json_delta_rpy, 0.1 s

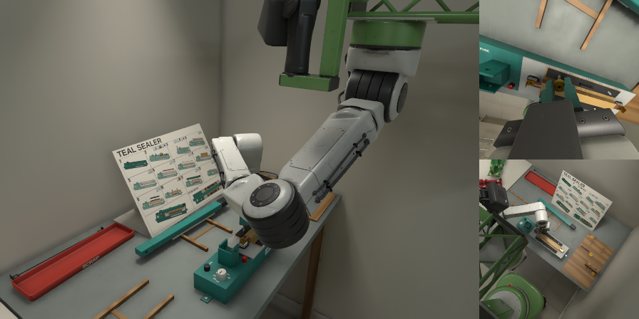R 614 67 106, 0 0 -100, 51 -86 0, 22. Base. Camera 208 762 617, 49 -79 -37, -84 -54 3

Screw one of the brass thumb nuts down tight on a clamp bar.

{"arm": {"position": {"x": 0.4, "y": 0.2, "z": -0.8}, "grip": 0.00}}
